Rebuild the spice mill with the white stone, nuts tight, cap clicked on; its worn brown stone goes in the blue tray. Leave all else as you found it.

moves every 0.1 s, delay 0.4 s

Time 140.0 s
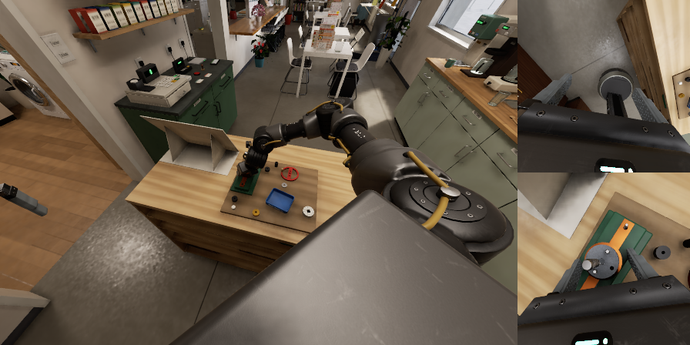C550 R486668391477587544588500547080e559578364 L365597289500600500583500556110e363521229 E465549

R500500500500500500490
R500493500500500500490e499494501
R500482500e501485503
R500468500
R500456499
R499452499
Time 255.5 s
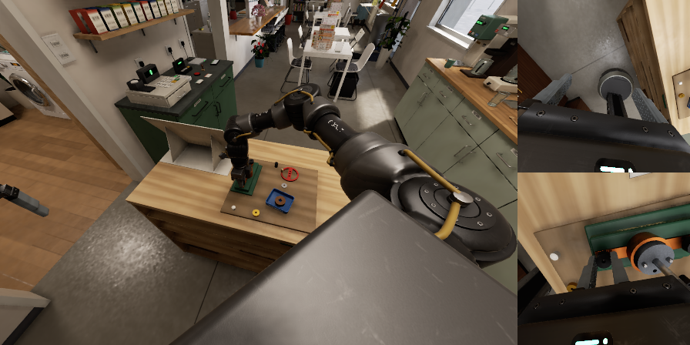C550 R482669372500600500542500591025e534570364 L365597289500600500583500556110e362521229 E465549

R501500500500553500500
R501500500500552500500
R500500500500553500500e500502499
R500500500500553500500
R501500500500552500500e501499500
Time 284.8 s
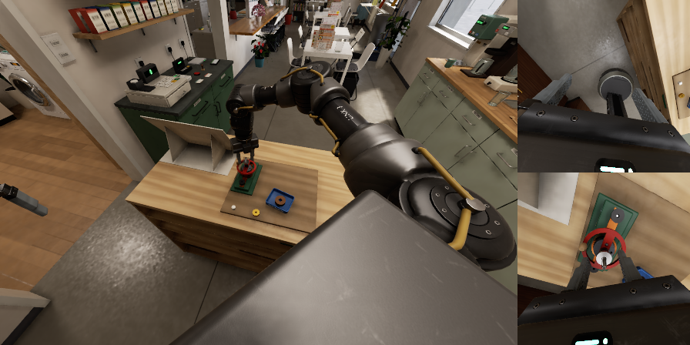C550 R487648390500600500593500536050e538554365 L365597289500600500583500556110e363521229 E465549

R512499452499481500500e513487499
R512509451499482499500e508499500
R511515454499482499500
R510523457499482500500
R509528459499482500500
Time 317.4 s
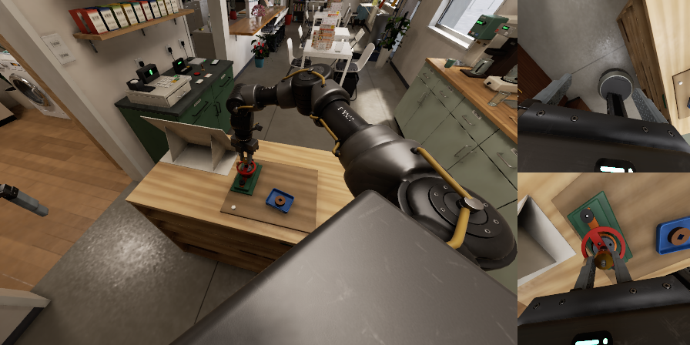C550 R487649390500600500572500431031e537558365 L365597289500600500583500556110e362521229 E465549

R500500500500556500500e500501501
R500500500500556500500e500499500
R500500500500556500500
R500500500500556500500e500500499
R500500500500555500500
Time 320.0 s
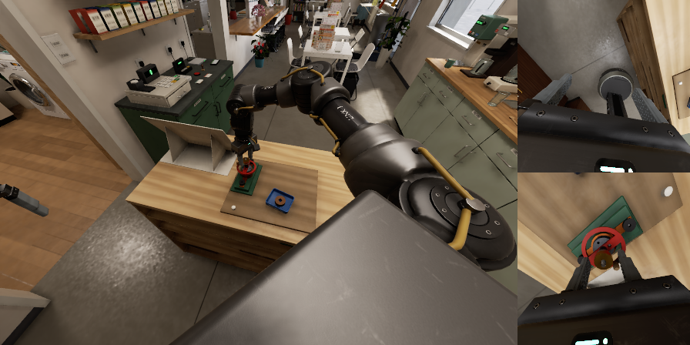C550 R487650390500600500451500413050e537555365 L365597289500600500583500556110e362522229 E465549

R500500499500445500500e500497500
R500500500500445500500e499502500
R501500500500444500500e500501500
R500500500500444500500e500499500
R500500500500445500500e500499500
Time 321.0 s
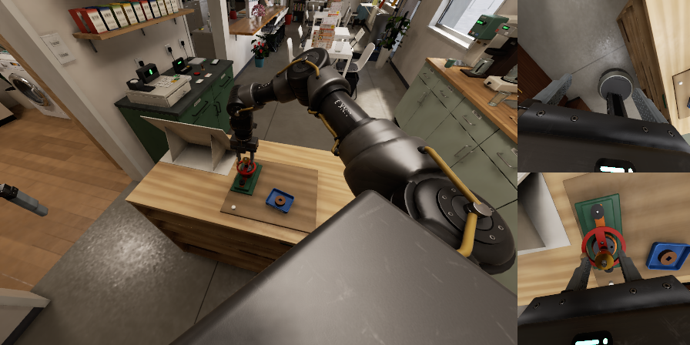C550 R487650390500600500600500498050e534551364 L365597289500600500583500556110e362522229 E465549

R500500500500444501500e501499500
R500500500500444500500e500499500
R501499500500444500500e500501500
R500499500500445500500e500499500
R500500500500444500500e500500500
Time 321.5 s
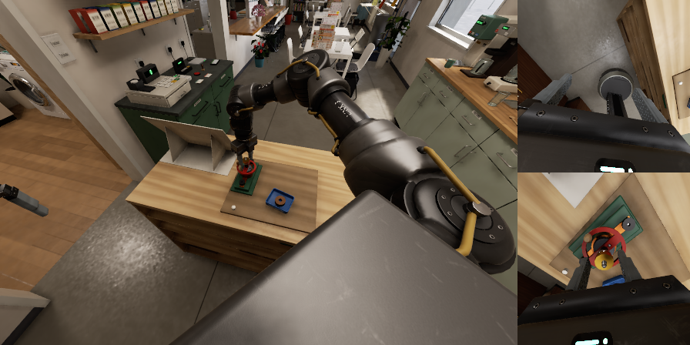C550 R487650390500600500554500584050e534550364 L365597289500600500583500556110e362522229 E465549

R500500500500444500500e500501500
R500500500500445500500
R500500500500449500500
R500499500500467500500
hold
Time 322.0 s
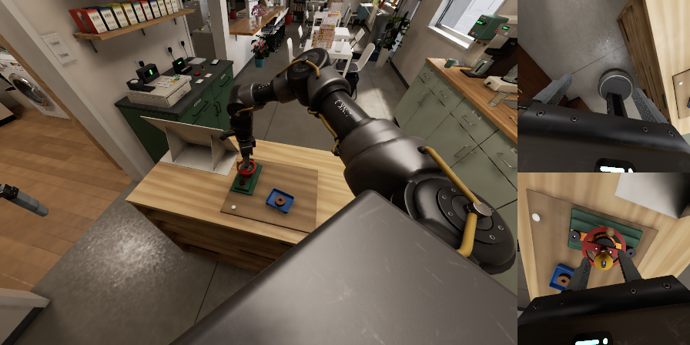C550 R487650390500600500455500590050e534550364 L365597289500600500583500556110e362522229 E465549

R500500499500498500500
hold
R500500500500500500460
R501500500500501500460
R501500500500501500460
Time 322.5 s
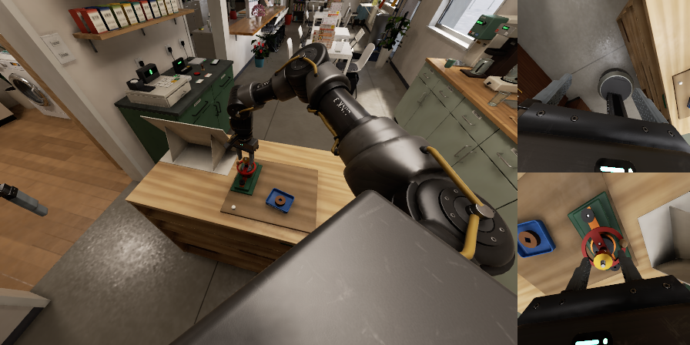C550 R487650390500600500413500549050e533548364 L365597289500600500583500556110e362522229 E465549

R500500500500500500470
R499500500500503500500
R499500500500522500500
R499500500500542500500
R500500500500552500500
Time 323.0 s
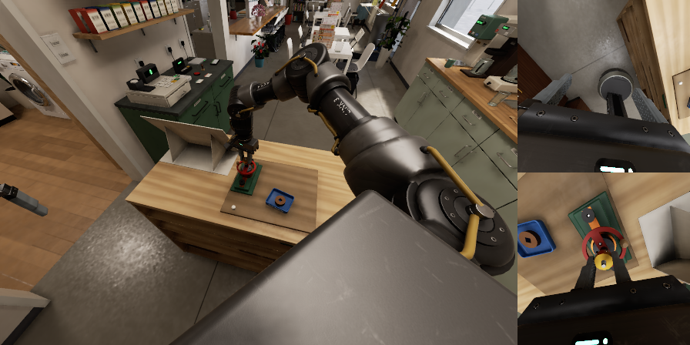C550 R487650390500600500413500549029e533548364 L365597289500600500583500556110e362522229 E465549

R500500500500554500500
R500500500500554500500
R499500500500554500500
R499500500500554500500
R499500500500553500500
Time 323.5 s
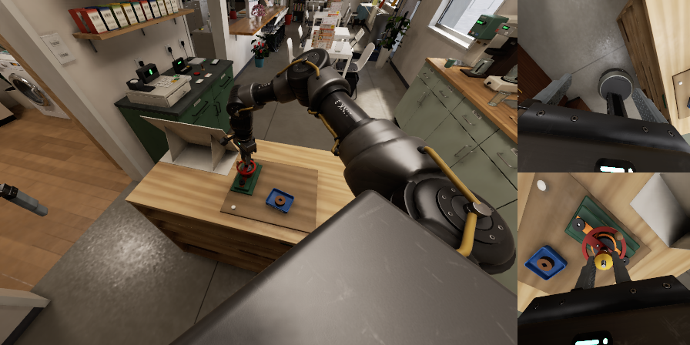C550 R487650390500600500456500590029e535552365 L365597289500600500583500556110e362522229 E465549

R499500500500554500500e501504500
R499500500500554500500
R500500500500554500500e501500500
R500500500500554500500
R500500500500554500500e500498501
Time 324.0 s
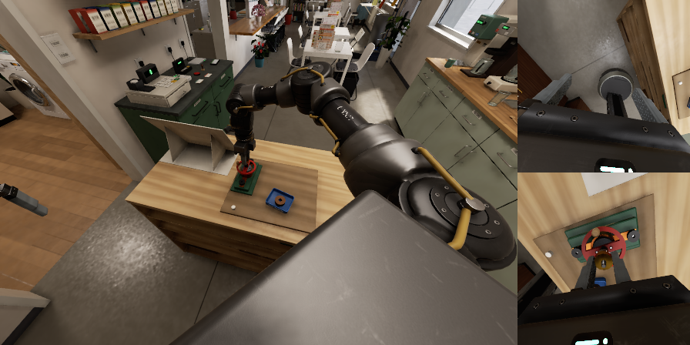C550 R487650390500600500560500580029e537558365 L365597289500600500583500556110e362522229 E465549

R499500500500552500500
R499500500500543500500e499500500
R499500500500534500500e498496501
R500500500500522500500
R500500500500514500500
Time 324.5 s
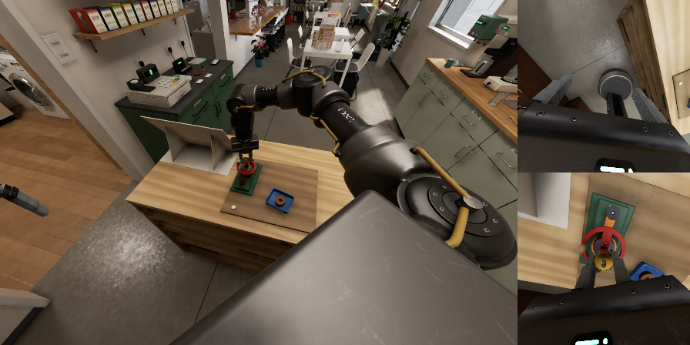C550 R487651390500600500600500494029e537559365 L365598289500600500583500556110e362522229 E465549

hold
hold
R499500500500503500500
hold
hold
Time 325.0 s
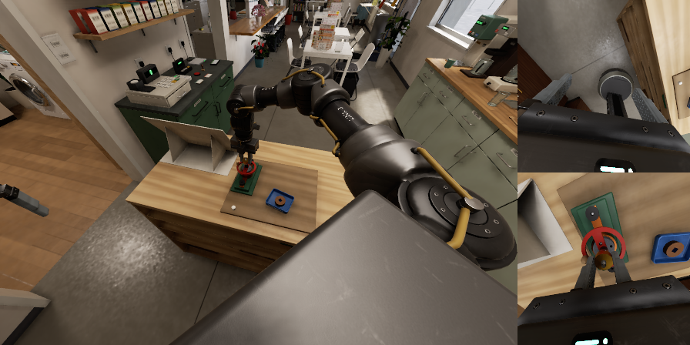C550 R487650390500600500592500460030e537558365 L365598289500600500583500556110e362522229 E465549

R500500500500502500520
hold
hold
hold
R500500500
hold
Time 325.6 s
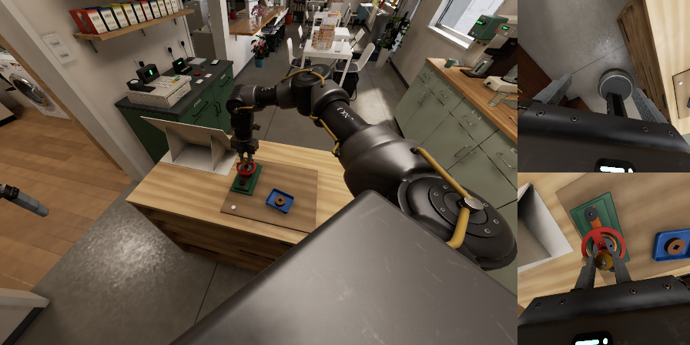C550 R487650390500600500591500459035e537558365 L365597289500600500583500556110e362522229 E465549

R500498500
R500491500
R500484498e502485500
R498484491500499500500e500482499
R495490482500498500500
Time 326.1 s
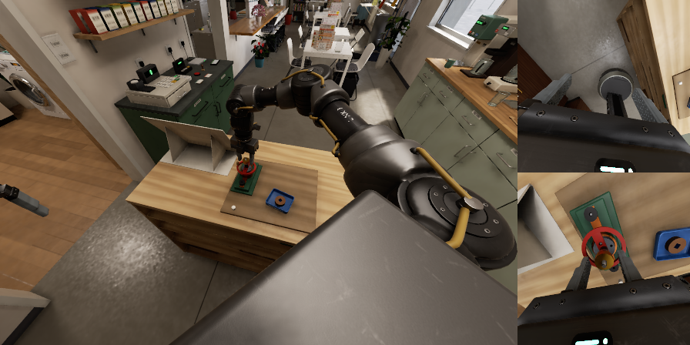C550 R487650390500600500591500457050e537558365 L365597289500600500583500556110e362522229 E465549

R490501469500497500500
R487510459500497500500
R486517454500497500500
R486521454499496500500
R486524454499496500500
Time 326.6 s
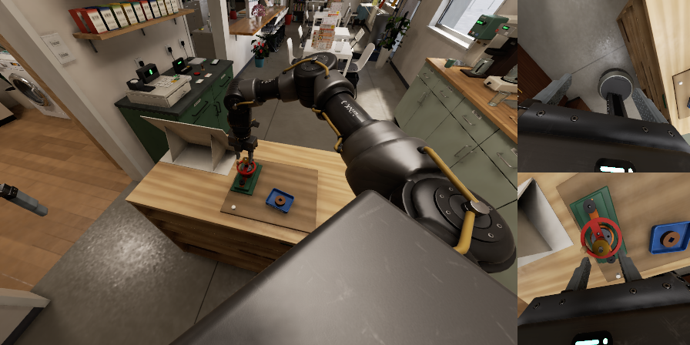C550 R484645382500600500592500460050e538552365 L365597289500600500583500556110e362522229 E465549

R487525457500496500500
R489526462500497500500e480517495
R491525469500497500500
R492524476
R495523483500498500500
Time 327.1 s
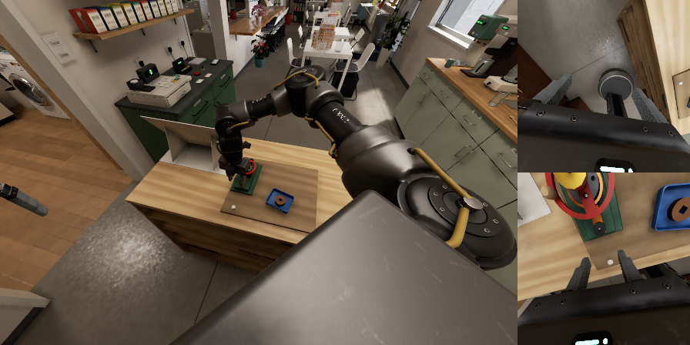C550 R477656358500600500594500466050e531561364 L365597289500600500583500556110e362522229 E465549

R497520489
R499516495e500515498
R500510498499499500500
R500505500
R500502500
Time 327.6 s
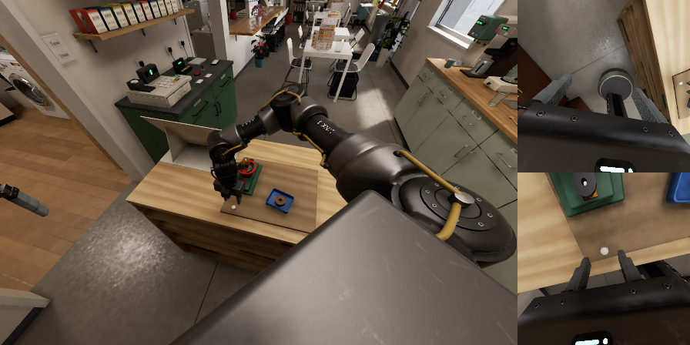C550 R473669347500600500595500470050e524570361 L365597289500600500583500556110e362522229 E465549

hold
hold
hold
R500507500501500500490
R501515500
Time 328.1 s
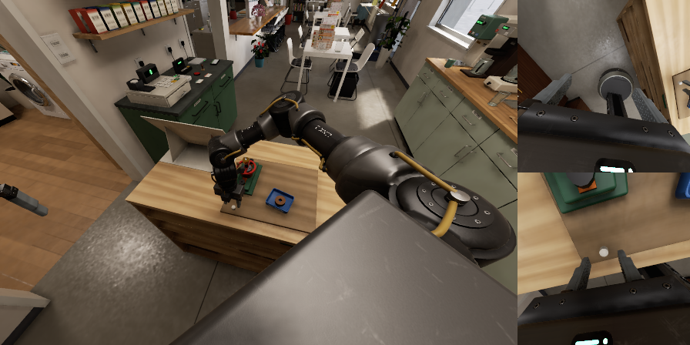C550 R473672346500600500596499471050e524573361 L365597289500600500583500556110e362522229 E465549

R501518499
R500515500
R500511500500500501500
R500509500
hold
R500501499
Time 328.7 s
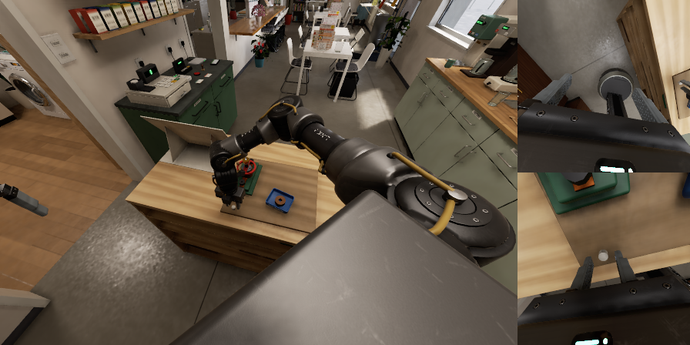C550 R473678346501600500596499471040e523577360 L365597289500600500583500556110e362522229 E465549

hold
hold
R500500500500500500460
hold
hold
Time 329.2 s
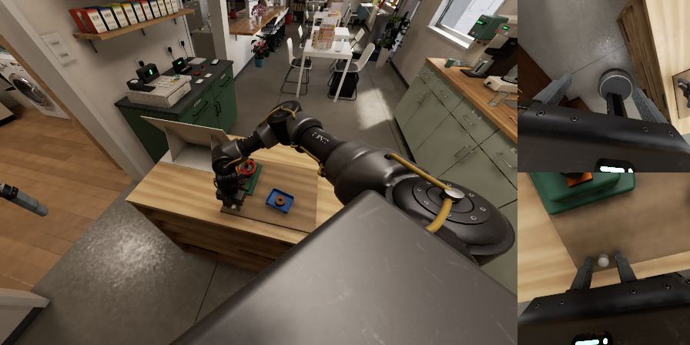C550 R473681346500600500596500471040e523579359 L365597289500600500583500556110e362522229 E465549

hold
hold
hold
R500499500
R500495500
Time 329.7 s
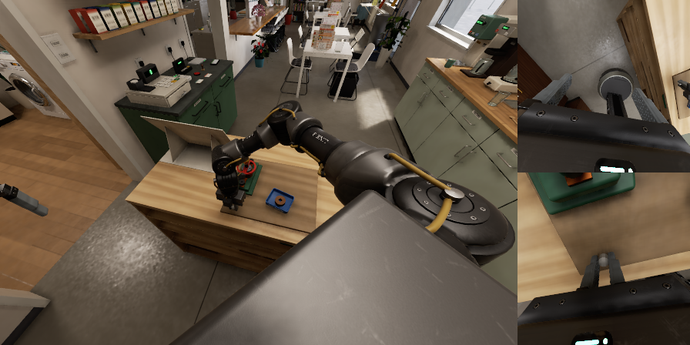C550 R473681346500600500596500471017e523579359 L365597289500600500583500556110e362522229 E465549

R500488501
R502476507500497500500
R505466514500493500500
R508461523499491500500
R510462530499491499500
R511462536500491499500
R511464538500491500500e516470506
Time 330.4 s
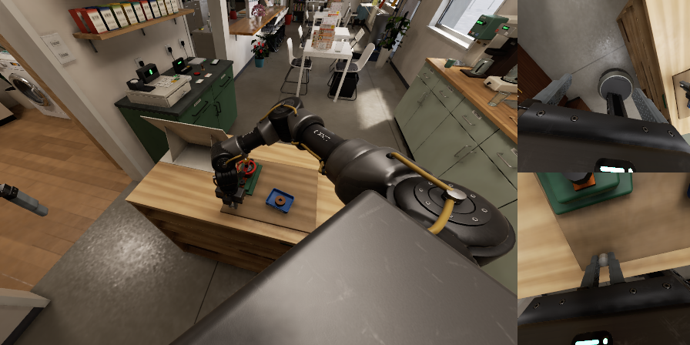C550 R474673348500600501596500474017e526572361 L365597289500600500583500556110e362522229 E465549

R511467539500491500500e515472504
R512470539500491500500e513476502
R512473537500491500500e511478501
R511477535501492500500e507482500
R510482532501494499500
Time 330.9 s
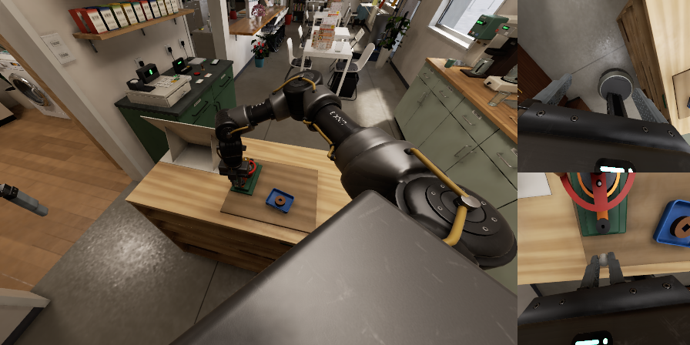C550 R479653365500600500600500490017e535557365 L365597289500600500583500556110e362522229 E465549

R508487528500495500500
R506494522500495500500
R505500517501496500500
R503505508
R502506502
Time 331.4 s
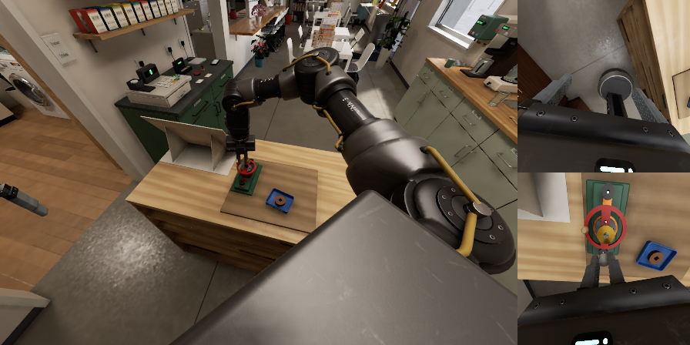C550 R485641384500600500600500505017e538548365 L365597289500600500583500556110e362522229 E465549

R501504500500500500500
R500501500
hold
hold
hold
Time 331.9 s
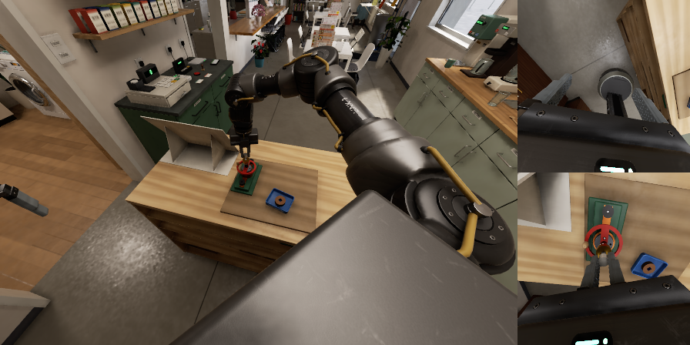C550 R487642390500600500600500509017e538549365 L365597289500600500583500556110e362522229 E465549

R500501499
R500502499
R500504500
R500505500
R500506500
R500507500
R500509500
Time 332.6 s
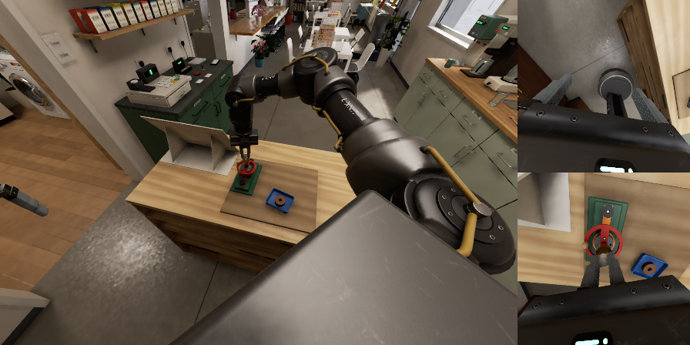C550 R487643390500600500600500509017e537550365 L365597289500600500583500556110e362522229 E465549

R500508500
R500507500
R500507500
hold
R500505500
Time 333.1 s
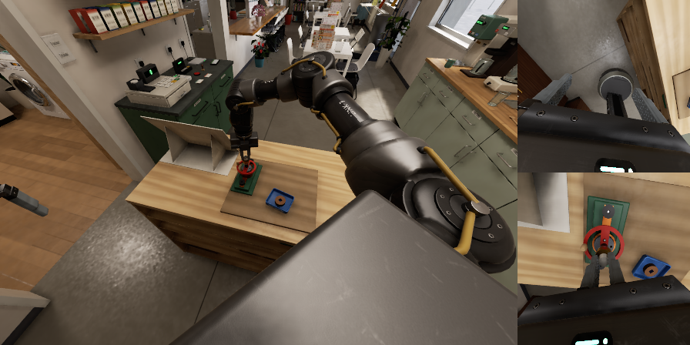C550 R487646390500600500600500509017e537552365 L365597289500600500583500556110e362522229 E465549

R500503500
R500500500
R500498500
hold
hold
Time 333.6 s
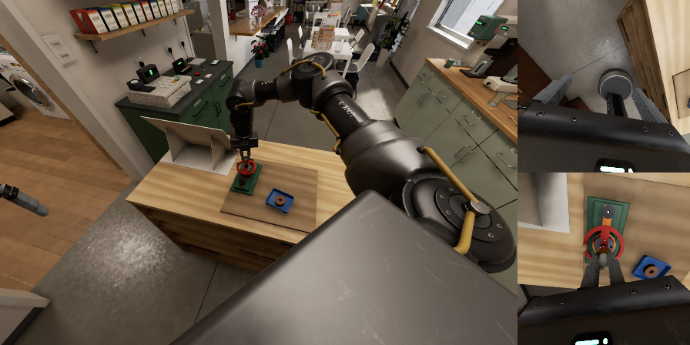C550 R487646390500600500600500509017e537552365 L365597289500600500583500556110e362522229 E465549

hold
R500498500500500500540
R500498500500500500540
R500498500500500500540
R500498499500500499540
R501500499500500499533
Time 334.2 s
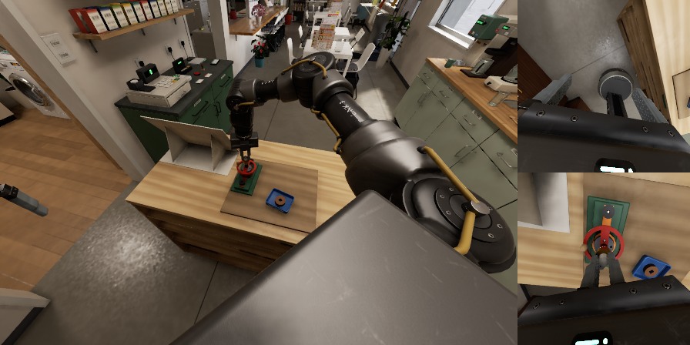C550 R487646390500600500600500509017e537552365 L365597289500600500583500556110e362522229 E465549

hold
hold
R500500500
R500494499
R501484498
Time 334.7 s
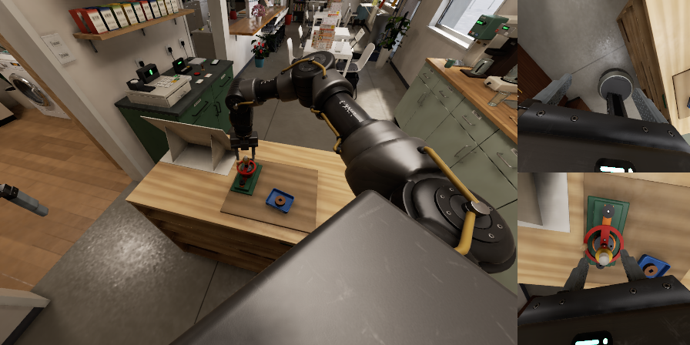C550 R487645390500600500600500509070e537552365 L365597289500600500583500556110e362522229 E465549

R502474495
R505467490
R507466487e514474498
R509471485e513473497
R508478485e513478497
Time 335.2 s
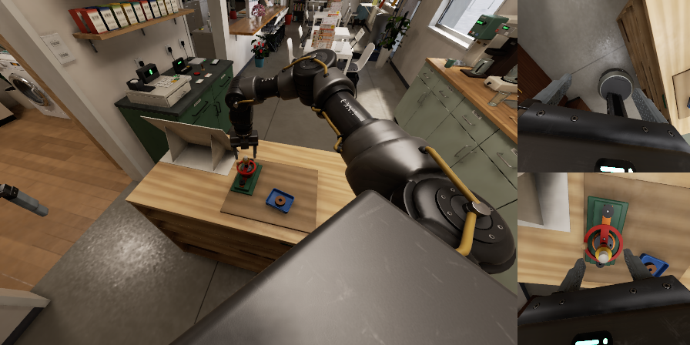C550 R487641389500600500600500509070e539548365 L365597289500600500583500556110e362522229 E465549

R507484486
R506488488
R505491491
R504496494
hold
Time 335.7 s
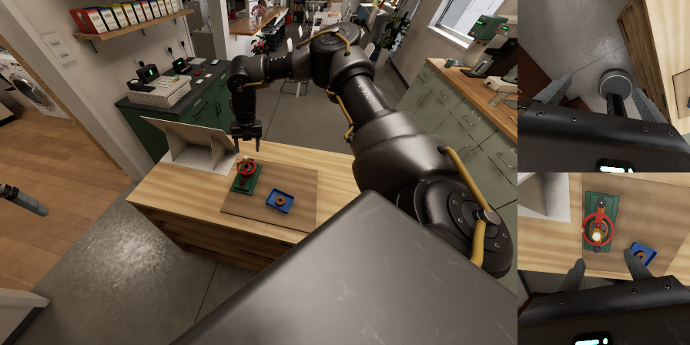C550 R491626382500600500600500509070e546537364 L365597289500600500583500556110e362522229 E465549

hold
hold
hold
R500499500
hold
